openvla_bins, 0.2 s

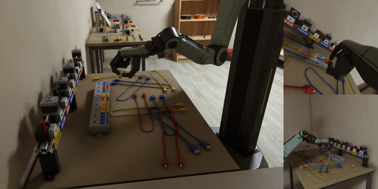R -94 -82 968, -42 82 39, -91 -41 -12, 0, tips 22 42 128, 27 68 131, 8 54 75, -14 52 67. Base. Camera 434, -1 -90 -43

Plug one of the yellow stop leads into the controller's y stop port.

120 130 122 155 89 128 0 128 128 128 128 128 128 128 128 128 128 128 128 128 128 128
